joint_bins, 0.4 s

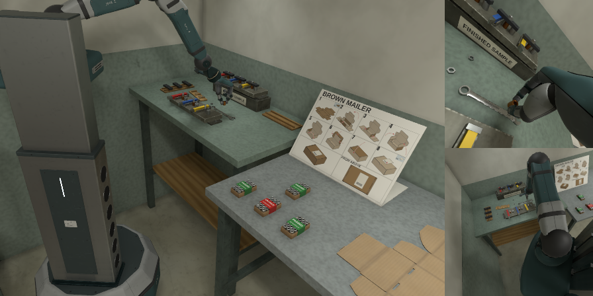R joints 62 64 87 -10 -2, 372 -567 920, -1 -4 -100, 49 -87 3, 3, tips 15 34 124, 16 57 125, 7 46 63. Torso joints 820. Base. Camera -1150 -571 1536, 87 0 -50, 3 -100 4

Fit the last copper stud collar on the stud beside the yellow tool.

127 98 190 93 124 0 128 128 128 128 128 128 128 128 128 128 128 128 128
